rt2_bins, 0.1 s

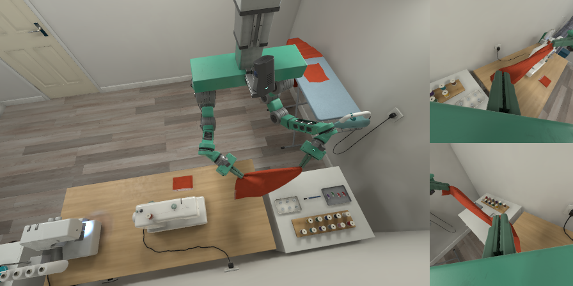R 526 -112 455, 62 69 -36, 74 -67 0, 2. L 525 197 455, 62 -70 -36, -75 -66 0, 2. Base. Camera 790 -268 1377, -47 4 -88, 16 99 -4

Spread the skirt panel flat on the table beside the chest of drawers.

0 128 128 128 128 128 128 255 128 128 128 128 128 128 255 130 131 128
